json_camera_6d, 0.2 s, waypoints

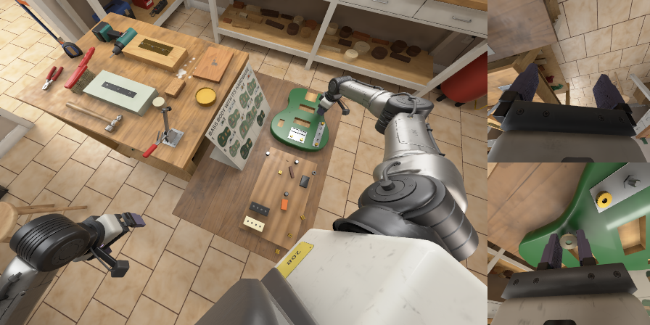R 431 -285 889, 0 34 94, -72 66 -24, 27. L -338 199 452, 0 34 94, -75 62 -23, 94. Base. Camera 807, 0 -34 -94
{"right": {"position": [0.431, -0.285, 0.889], "rotation": [0.698, 0.673, -0.246, -0.717, 0.656, -0.237], "gripper": 0.027}, "left": {"position": [-0.338, 0.199, 0.452], "rotation": [0.658, 0.707, -0.258, -0.753, 0.618, -0.226], "gripper": 0.094}, "base": [0.000, 0.000, 0.000]}

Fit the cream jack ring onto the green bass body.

{"right": {"position": [0.431, -0.285, 0.889], "rotation": [0.697, 0.673, -0.247, -0.717, 0.656, -0.237], "gripper": 0.000}, "left": {"position": [-0.338, 0.199, 0.452], "rotation": [0.658, 0.707, -0.258, -0.753, 0.618, -0.226], "gripper": 0.094}, "base": [0.000, 0.000, 0.000]}
